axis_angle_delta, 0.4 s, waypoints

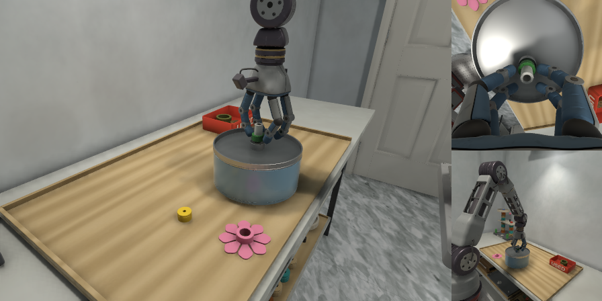R 753 123 133, 0 0 -100, 96 -27 0, 33, tips 18 -25 146, 18 24 146, -18 24 147, -18 -24 146. Base. Camera 509 640 362, 50 -75 -44, -83 -56 1

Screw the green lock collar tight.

position: 1.6 0.3 0.0; rotation: 0.00 0.00 1.00 54.4; gripper: 3.3; thumb: 0.0 -0.1 0.0; index: 0.0 0.0 0.0; middle: 0.0 0.0 0.0; ring: 0.0 0.0 0.0
base: 0.0 0.0 0.0
